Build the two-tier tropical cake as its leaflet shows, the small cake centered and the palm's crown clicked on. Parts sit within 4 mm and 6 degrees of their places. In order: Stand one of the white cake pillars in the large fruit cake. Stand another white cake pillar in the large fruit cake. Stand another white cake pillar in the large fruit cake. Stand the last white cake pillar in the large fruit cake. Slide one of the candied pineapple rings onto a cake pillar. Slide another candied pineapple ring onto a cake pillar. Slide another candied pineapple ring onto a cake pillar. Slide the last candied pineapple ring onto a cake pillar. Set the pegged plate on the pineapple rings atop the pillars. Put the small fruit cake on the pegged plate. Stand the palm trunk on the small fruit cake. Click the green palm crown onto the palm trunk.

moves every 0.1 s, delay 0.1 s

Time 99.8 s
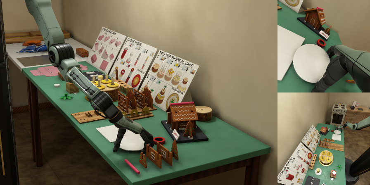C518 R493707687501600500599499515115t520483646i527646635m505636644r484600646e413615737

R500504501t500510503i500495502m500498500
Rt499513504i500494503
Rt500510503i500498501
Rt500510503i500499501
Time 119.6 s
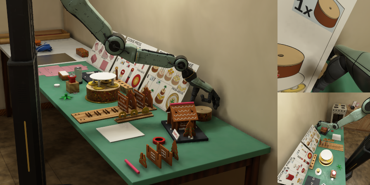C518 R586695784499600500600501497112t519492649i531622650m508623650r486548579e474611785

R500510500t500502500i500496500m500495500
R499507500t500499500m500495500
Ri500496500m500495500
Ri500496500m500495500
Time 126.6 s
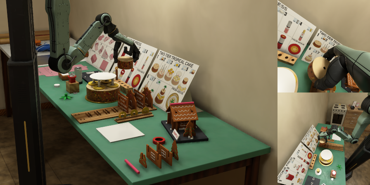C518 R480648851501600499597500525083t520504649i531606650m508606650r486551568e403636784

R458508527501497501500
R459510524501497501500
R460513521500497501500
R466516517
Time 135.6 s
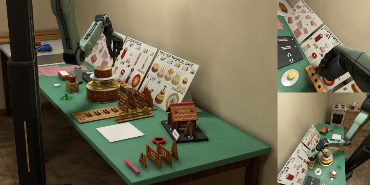C518 R464653907501600501555499584004t519542648i531565650m508566649r487550569e417634810

R489479462499483501500r499502499
R489481461499484501500
R489483461499483501500
R489483461499483501500
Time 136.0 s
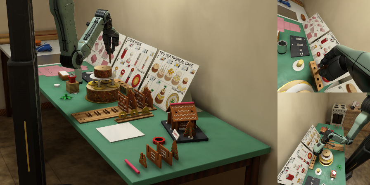C518 R458644890501600501531499595004t519542648i531565650m508566649r486552568e414635800

R489483460499483501500
R489485460499484501500
R489491462499485501500
R490498466499486501500
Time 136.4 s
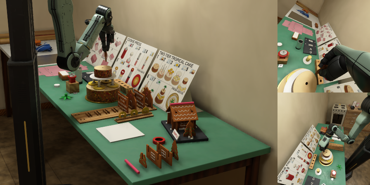C518 R453638873501600501507498600004t519542648i531565650m508566649r486552568e411636793

R493506477499489501500
R497512489498492501500
R499510497t501506498r500500499
R500504500499499500500t500505498i499496498m500498499
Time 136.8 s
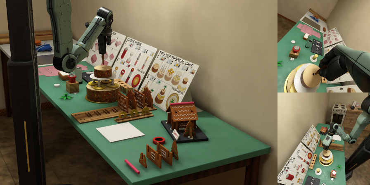C518 R451641867500600500494500600004t519542648i531565650m508566649r486552568e408636790

hold
Rr500500501
Rt501506499
R501503500502500502500
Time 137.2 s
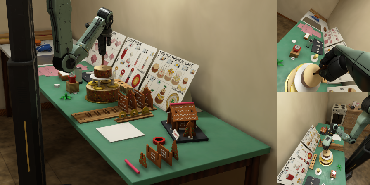C518 R451641866500600500494500600005t519541648i531564650m508566649r486552568e408636790

R501506500504500503500
R501507500
R500507500
R499506500
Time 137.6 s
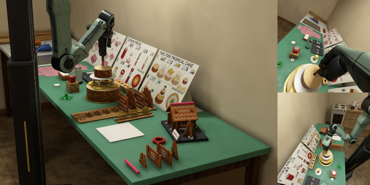C518 R451644867497600504494496600005t519541648i531564650m508566649r486552568e406636788

R500505500
R501505500
R500505500
R500504500
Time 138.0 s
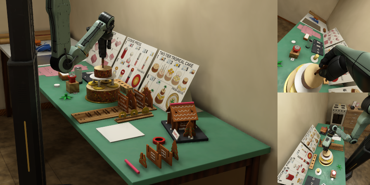C518 R451646867497600504494496600005t519541648i531564650m508566649r486552568e405636787

hold
hold
hold
R500506500
R500512499
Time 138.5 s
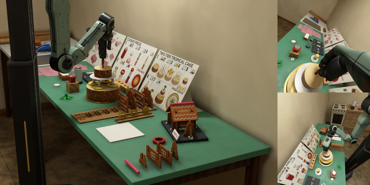C518 R451647867498600504494496600005t519541648i531564650m508566649r486552568e404636786

R499512499
R500508500
R500504500
hold
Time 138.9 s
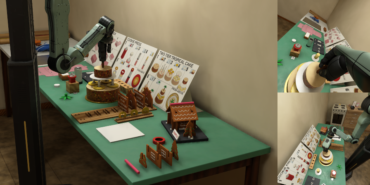C518 R451652867497600503494496600005t519541648i531564650m508566649r486552568e402636785

R500500500
hold
Rt501504499i499497499
R500501500t500501500i500499500m500499500
Rt500499500i500501500m500501500
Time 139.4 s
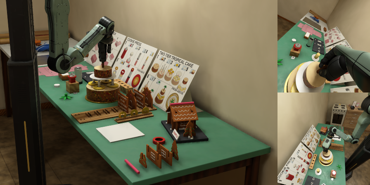C518 R451652867497600504494496600005t519541648i531565650m508566649r486552568e402636785

hold
Rt500499500i500501500m500501500
Rt500499500i500501500m500501500
Rt500497500i500503500m500504500
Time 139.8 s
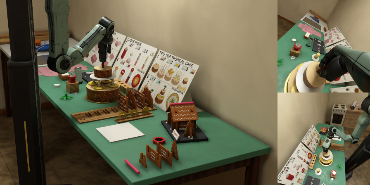C518 R451652867497600504494496600008t519540649i531566650m508567650r486552568e402636785

Rt500494500i500509500m500509500r500499503
Rt500492500i500512500m500511500r500499506
Rr500499506
Rt501498500r501499506
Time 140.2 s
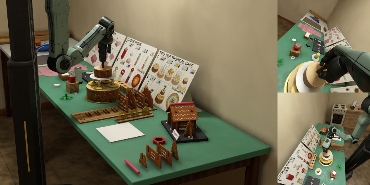C518 R451652867497600504494496600025t519533649i531576650m508577649r486551573e402636785

R500497500t501501500i499502500r501498505
R500489500r500498504
R500480500
R500474500r500500501
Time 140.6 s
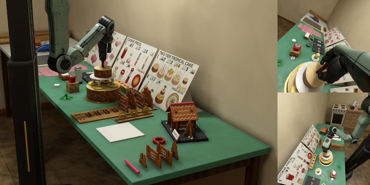C518 R451649867497600504494496600028t520533649i530579650m508579650r486548579e404636786

R496474503t500499500i500501500m500501500
R485483509500498500500
R474496514499495500500
R465509516499494500500
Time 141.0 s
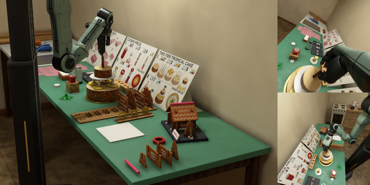C518 R447640869498600503492496600029t519532649i530580650m508580650r487548579e408636789

R460518515500495500500
R458522510500495500500
R459523505500494500500
R460525500501494500500
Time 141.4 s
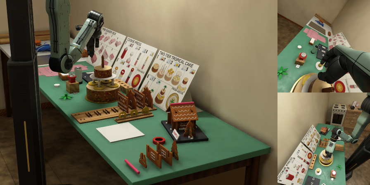C518 R429648875499600501483498599029t519532649i530580650m508580650r487549579e403636781

R460527495501494500500
R462529490500495500500
R465531487500495501500
R469533484501494501500
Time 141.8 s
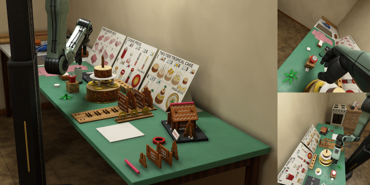C518 R412660873499600500475499597030t519532649i530580650m508580650r487549579e400634766

R472535482501494500500
R475538481500494500500
R480540483500495500500
R486540487500495500500
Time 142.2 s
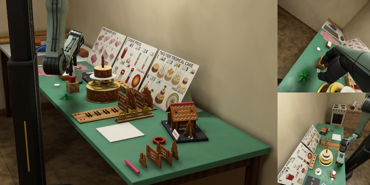C518 R400676865500600500466500594030t519532649i530580650m508580650r487549579e402630753

R490537491500495500500
R495529495500497501500
R498519497500498501500
R500509499
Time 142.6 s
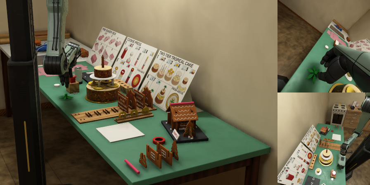C518 R396690862500600500461500592030t519532649i530580650m508580650r487549579e402629751

hold
hold
R500508500t500501500
R500518500
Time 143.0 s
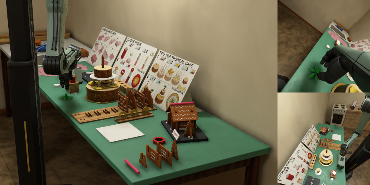C518 R396692862500600500460500592030t519532649i530580650m508580650r487549579e402629751

R499521500t500505499i500499500m500499500
R500519500t500501500
R500515500t500504500i500496500m500496500
R500510500i500496500m500496500
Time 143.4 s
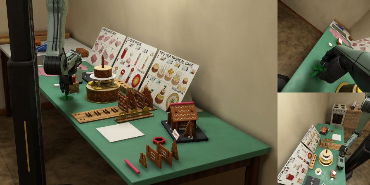C518 R396701862500600500460500592026t519534648i530580650m508579650r487549579e402629752

R500505500501500499500t500504500i500496500m500496500
Rt500504500i500496500m500496500
R500500499500500500500i500496500m500496500
Rt500504500i500495500m500496500
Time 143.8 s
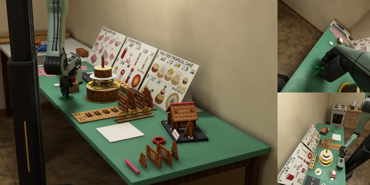C518 R396703862500600500460500592016t520539649i530574650m508574650r487549579e403629752

Rt500504500i500495500m501496500
Rt500504500i500495500m501496500
Rt500499500i500499500m500495500
Rt500502499i500499499m500499499
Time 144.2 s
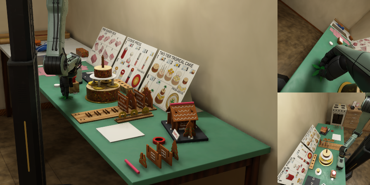C518 R396703862500600500460500592009t520542649i531569650m509570650r487549579e403629752

R500499500t500507498i500497499m499499499r500500499
R500493500t501509498r500500496
R500485500i499497499m500498499
R500474502500502500500i499496499m500497499r500500496
